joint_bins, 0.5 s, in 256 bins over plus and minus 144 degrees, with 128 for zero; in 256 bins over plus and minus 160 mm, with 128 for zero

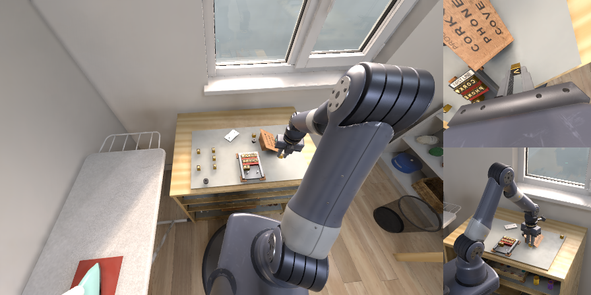R joints 1 39 97 0 44 -5, 480 -7 81, 0 0 -100, 7 -100 0, 19. Torso joints 509. Base. Head 15 55. Camera 11 172 724, 55 15 -82, 26 -97 0

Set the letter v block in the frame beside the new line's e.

118 124 135 128 125 82 24 128 128 128 128 128 128
